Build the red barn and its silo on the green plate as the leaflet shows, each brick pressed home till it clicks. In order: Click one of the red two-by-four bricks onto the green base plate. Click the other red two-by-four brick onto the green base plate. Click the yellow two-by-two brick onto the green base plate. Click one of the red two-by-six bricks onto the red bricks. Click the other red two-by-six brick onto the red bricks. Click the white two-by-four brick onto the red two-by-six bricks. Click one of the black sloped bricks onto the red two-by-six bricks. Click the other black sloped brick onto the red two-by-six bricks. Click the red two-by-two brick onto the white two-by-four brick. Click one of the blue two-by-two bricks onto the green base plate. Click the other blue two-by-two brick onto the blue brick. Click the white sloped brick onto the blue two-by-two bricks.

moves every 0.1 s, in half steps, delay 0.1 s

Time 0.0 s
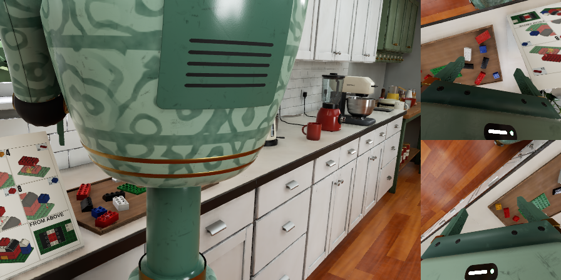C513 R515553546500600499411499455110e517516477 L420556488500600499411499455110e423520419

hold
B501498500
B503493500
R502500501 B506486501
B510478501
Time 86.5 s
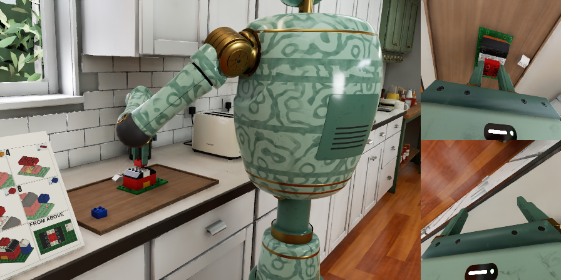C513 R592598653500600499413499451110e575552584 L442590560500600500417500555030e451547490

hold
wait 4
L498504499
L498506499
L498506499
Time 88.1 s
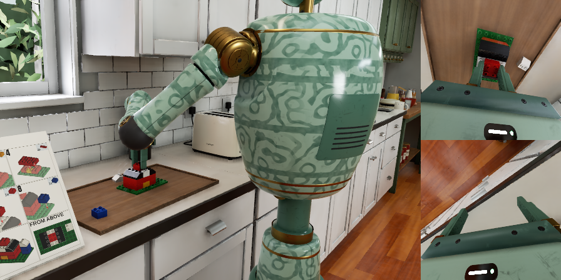C513 R593598653500600499413499451110e575552584 L441594560500600500417500556030e453548489

L501522498
L501512498
L501502498
L501500498
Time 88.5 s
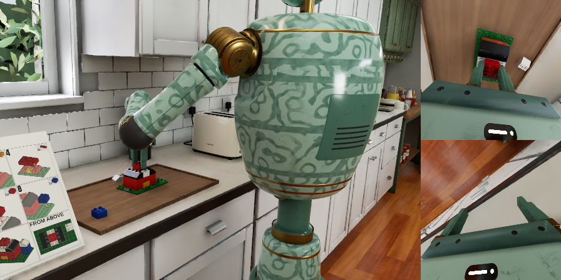C513 R593598653500600499413499451110e575552584 L441594560500600500417499556030e452548489

hold
hold
hold
hold
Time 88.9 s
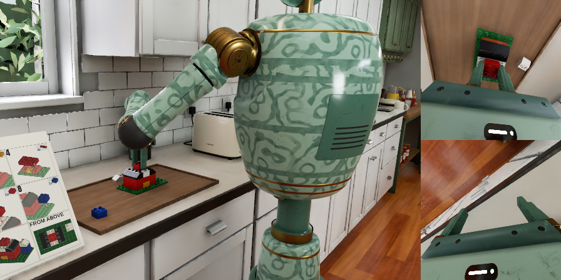C513 R593598653500600499413499451110e575552584 L441594560500600500417500556030e452548489

L501500498500500500513
hold
hold
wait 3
L502480501
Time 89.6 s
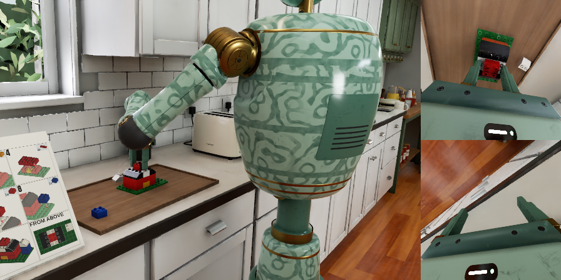C513 R592598653500600499413499451110e575552584 L441594560500600500417500556043e452548489

L500462496500496500500e487486499
L490464469500478500500e482478472
L482474439498460499500e480470440
L477488416499448497500e485464418
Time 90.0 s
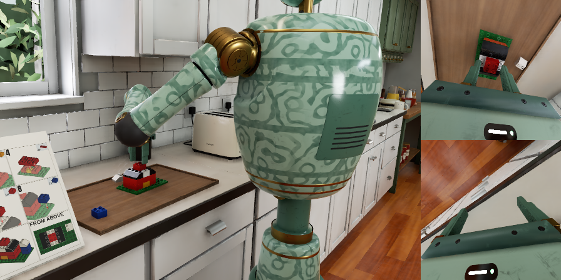C513 R593598653500600499413499451110e575552584 L441588557499600500413499550043e450545486

L474498404501440498500e494460404
L473508403500438500500e503460404
L474518406498440499500e510462414
L475526408498440499500e518470420
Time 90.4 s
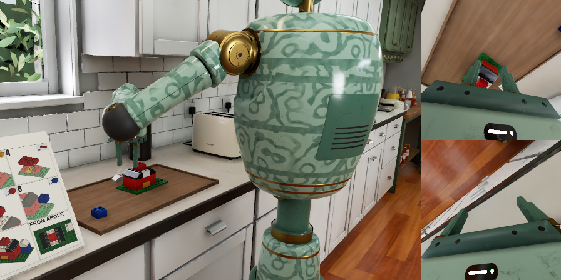C513 R592598653500600499413499451110e575552584 L435587537500600501400500508043e448536466

L475532408498440499503e530482428
L474534408498442499500e539494436
L475534411500442500500e547506442
L476532416499446502500e549512452
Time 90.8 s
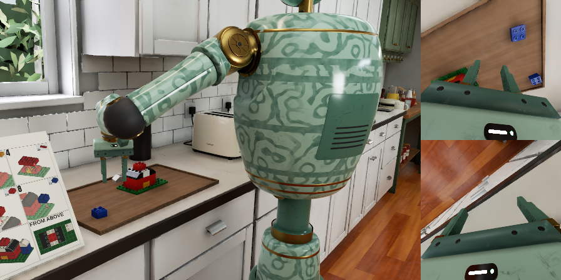C513 R592598653500600499413499451110e575552584 L429594517500600500407500463046e455532450

L477530421497450501500e544512463
L484524440498462499500
L491516463498476499500
L495508482497488501500
